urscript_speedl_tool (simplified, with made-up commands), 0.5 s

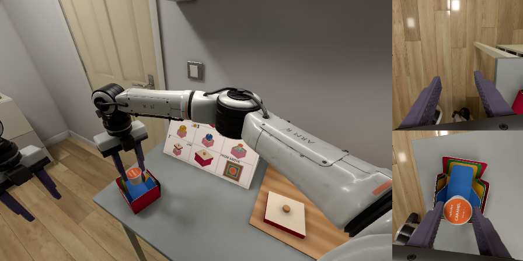R -209 413 368, 0 100 0, 72 0 69, 50. L -433 430 261, 0 100 0, 38 0 92, 59. Base. Camera 549, 0 56 83, 100 0 0

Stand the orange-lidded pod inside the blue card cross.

right: speedl(in_tool([0.001, 0.004, 0.115, 0.00, 0.00, 0.00]), a=5)
right: rq_move(158)
left: speedl(in_tool([0.000, 0.000, 0.000, 0.00, 0.00, 0.00]), a=5)
left: rq_move(138)
set_base([0.000, 0.000, 0.000])
